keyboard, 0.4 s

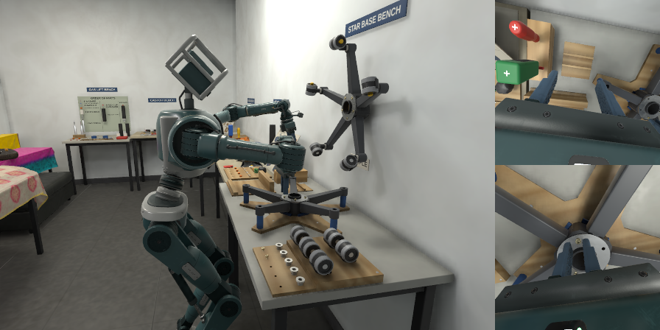R 160 400 1205, 0 100 0, -19 0 98, 19. L 247 251 1576, 27 96 3, 13 0 -99, 66. Base. Camera 500, 0 23 97, 100 0 0

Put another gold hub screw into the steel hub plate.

R> a25 r19 s93 e15 z2
